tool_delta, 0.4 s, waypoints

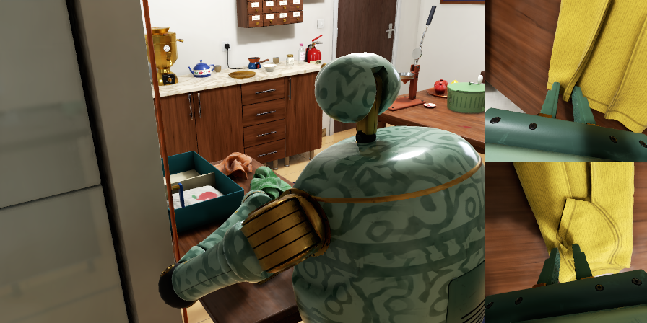R 211 705 1126, -9 99 10, -64 -13 76, 22. L -47 713 1011, -29 91 29, 59 41 -69, 22. Base. Camera 1520, -2 38 92, 100 5 0

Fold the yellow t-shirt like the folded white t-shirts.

R500493500509500500508 L500507497475505501508
